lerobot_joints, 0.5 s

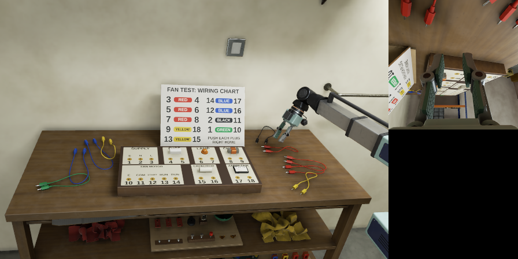R joints -16 91 113 160 29 -92 87, 717 312 111, -16 46 -87, -94 -34 -1, 27. Torso joints 647. Base. Camera -572 987 884, 86 -18 -49, -15 -98 9
{"j1.pos": -16.4, "j2.pos": 91.0, "j3.pos": 112.6, "j4.pos": 160.0, "j5.pos": 29.2, "j6.pos": -92.1, "j7.pos": 87.5, "grip.pos": 29, "t1.pos": 646.9, "forward.pos": 0.0, "left.pos": 0.0, "turn_left.pos": 0.0}

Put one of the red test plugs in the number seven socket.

{"j1.pos": -6.5, "j2.pos": 83.2, "j3.pos": 93.6, "j4.pos": 139.9, "j5.pos": 54.2, "j6.pos": -77.3, "j7.pos": 91.1, "grip.pos": 29, "t1.pos": 646.9, "forward.pos": 0.1, "left.pos": 0.2, "turn_left.pos": 0.0}
